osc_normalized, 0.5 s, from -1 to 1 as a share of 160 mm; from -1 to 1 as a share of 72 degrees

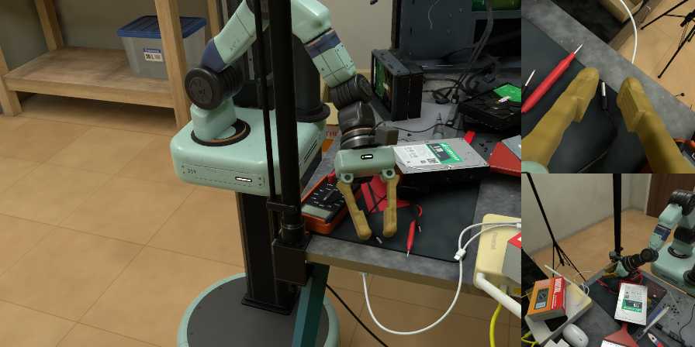R 250 349 25, 70 35 -62, 46 -89 1, 20. Camera 908 479 541, -77 -36 -53, -38 92 -8

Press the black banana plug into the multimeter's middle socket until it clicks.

[-0.030, -0.015, -0.028, -0.003, 0.002, 0.145, 0.69]
